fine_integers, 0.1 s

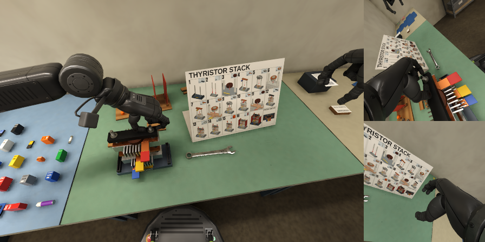R 405 -406 316, 0 0 -100, 100 0 0, 62, tips 15 8 124, 23 85 125, 6 85 126, -10 41 66, -21 39 59. L 356 93 198, -1 0 -100, -17 99 0, 16, tips 17 -25 107, 18 -68 108, 6 -44 71, -10 -41 61, -22 -39 56. Base. Head 0 48. Camera 102 -1 565, 62 0 -79, 0 -100 0
40502,-40556,31635,22189,22230,49,6214,1471,809,12447,2343,8521,12543,595,8526,12564,-971,4068,6595,-2147,3943,5914,35572,9309,19847,2647,-31207,-43,1618,1683,-2482,10698,1751,-6824,10825,638,-4376,7090,-980,-4134,6141,-2157,-3899,5604,0,0,0,-2,8369

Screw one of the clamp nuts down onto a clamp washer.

40515,-40549,31634,22197,22237,45,6260,1476,817,12449,2339,8517,12546,591,8523,12563,-975,4074,6537,-2125,3942,5846,35504,9320,19883,2645,-31208,-47,1645,1671,-2470,10696,1674,-6858,10723,638,-4376,7390,-978,-4149,6291,-2157,-3899,5804,6,-7,0,18,8369
